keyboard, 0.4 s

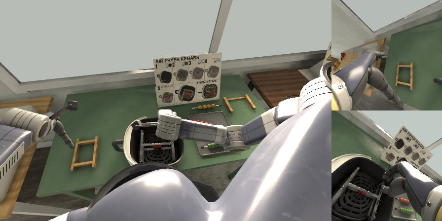R -14 579 343, -2 100 3, -2 -3 100, 20, tips 15 29 125, 24 64 125, 6 64 125, -10 40 66, -21 39 60. L -386 500 271, 0 100 0, 69 0 -73, 96, tips 17 30 115, 23 -122 116, 4 -123 122, -14 -122 116, -34 -117 93. Base. Camera 1573, 0 80 60, 100 0 0

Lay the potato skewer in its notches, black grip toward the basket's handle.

R> d85 r4 w78 k1 q2
